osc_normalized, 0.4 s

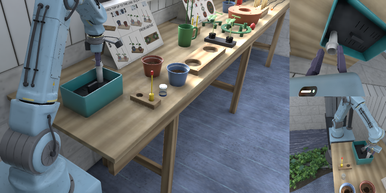R 515 211 141, -1 -1 -100, -77 -64 1, 36. Base. Camera -174 -524 626, 68 49 -55, 59 -81 1

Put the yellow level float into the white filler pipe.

[0.031, -0.198, 0.286, 0.000, 0.000, 0.000, -0.01, 0.000, 0.000, 0.000]
